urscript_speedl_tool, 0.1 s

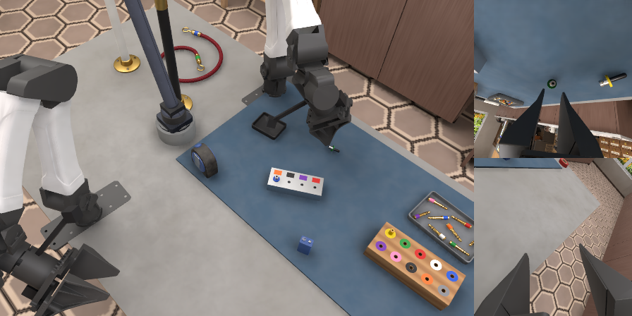R -228 705 245, 81 48 -33, 7 -65 -76, 75. L 221 772 627, 58 79 -20, 24 6 97, 25. Camera 811, 0 81 59, 100 0 0

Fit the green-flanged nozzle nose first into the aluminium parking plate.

speedl(in_tool([0.000, 0.000, 0.000, 0.00, 0.00, 0.00]), a=5) # right
rq_move(0) # right
speedl(in_tool([0.021, 0.015, 0.043, 0.09, 0.04, 0.12]), a=5) # left
rq_move(168) # left
